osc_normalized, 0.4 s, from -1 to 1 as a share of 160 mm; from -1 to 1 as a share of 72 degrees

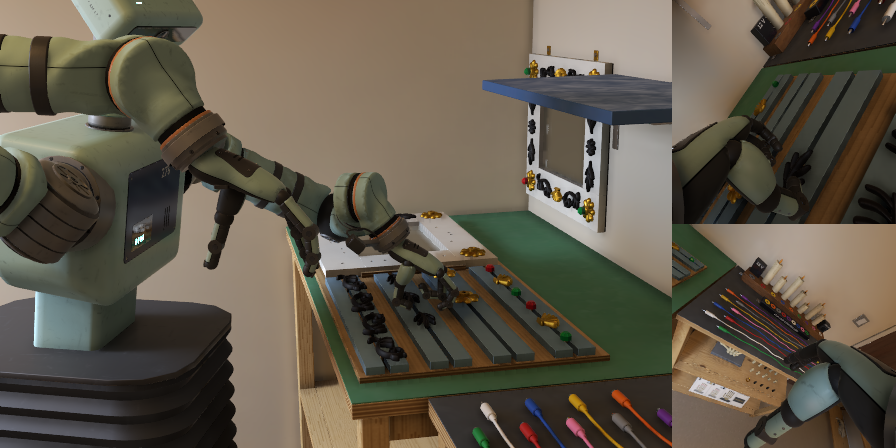R 398 -395 262, 0 0 -100, 100 0 0, 81, tips 13 -10 103, 18 89 104, 3 90 105. L 503 90 39, 0 0 -100, -100 -5 0, 23, tips 13 -15 91, 14 -64 91, 5 -36 62. Base. Camera 638 -1148 495, -21 95 -24, 98 21 -3

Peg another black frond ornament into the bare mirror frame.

[0.000, 0.000, 0.000, 0.000, 0.000, 0.000, -1.00, 0.000, 0.000, 0.000, 0.000, 0.000, 0.000, 0.000, 0.000, 0.000, -0.001, 0.010, -0.003, 0.000, 0.000, 0.000, 0.43, 0.000, 0.000, 0.000, 0.000, 0.000, 0.000, 0.000, 0.000, 0.000, 0.000, 0.000, 0.000]
